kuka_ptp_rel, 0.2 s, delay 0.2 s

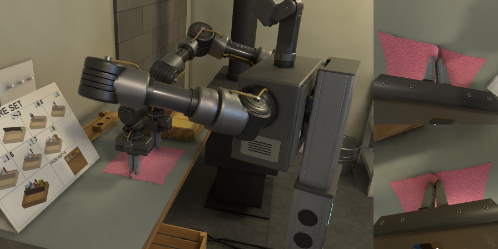R joints 109 -17 -114 84 -63 21 91, 460 95 13, 0 0 -100, -98 -20 0, 6. L joints 114 41 -121 128 -68 5 95, 423 282 13, 0 1 -100, 98 20 0, 5. Torso joints 671. Base. Camera -208 1120 638, 43 -81 -40, -88 -48 3

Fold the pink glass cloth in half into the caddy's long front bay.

R: GRIP(0.0)
L: PTP_REL {A1 0.01, A2 0.02, A3 0.01, A4 0.16, A5 0.00, A6 -0.13, A7 0.11}
L: GRIP(0.0)
